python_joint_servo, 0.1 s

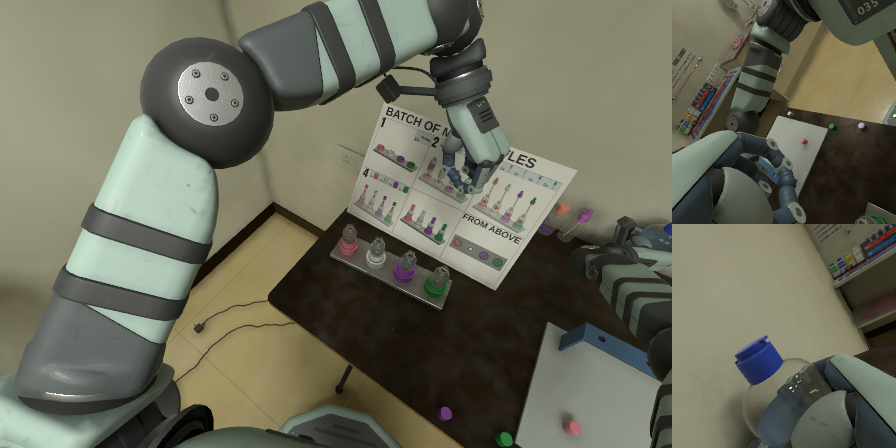R joints 73 40 69 40 15 63 45, 662 -590 109, 88 -45 -11, -46 -89 -2, 41, tips 12 12 103, 15 67 104, 5 65 105, -10 68 102. L joints 129 -6 58 53 34 -86 -119, 462 -86 348, 0 0 -100, 67 74 0, 0, tips 14 -34 88, 19 -42 90, 6 -37 56, -9 -35 49. Torso joints 660. Base. Head 13 52. Camera 129 14 650, 60 14 -79, 22 -97 0
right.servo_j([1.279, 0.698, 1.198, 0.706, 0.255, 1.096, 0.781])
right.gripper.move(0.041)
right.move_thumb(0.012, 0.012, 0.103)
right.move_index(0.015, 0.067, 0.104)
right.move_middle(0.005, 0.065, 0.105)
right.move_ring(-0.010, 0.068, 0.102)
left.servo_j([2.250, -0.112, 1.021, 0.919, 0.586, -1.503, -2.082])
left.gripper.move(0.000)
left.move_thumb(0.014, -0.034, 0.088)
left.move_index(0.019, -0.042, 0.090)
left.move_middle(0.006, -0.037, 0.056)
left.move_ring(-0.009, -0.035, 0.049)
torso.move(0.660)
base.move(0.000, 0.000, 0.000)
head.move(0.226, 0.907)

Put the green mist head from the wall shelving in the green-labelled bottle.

right.servo_j([1.280, 0.699, 1.199, 0.709, 0.256, 1.097, 0.780])
right.gripper.move(0.026)
right.move_thumb(0.015, 0.040, 0.097)
right.move_index(0.016, 0.049, 0.101)
right.move_middle(0.005, 0.058, 0.103)
right.move_ring(-0.009, 0.062, 0.101)
left.servo_j([2.250, -0.112, 1.021, 0.920, 0.586, -1.502, -2.082])
left.move_thumb(0.017, -0.047, 0.080)
left.move_index(0.020, -0.030, 0.081)
left.move_middle(0.006, -0.037, 0.054)
left.move_ring(-0.009, -0.036, 0.048)
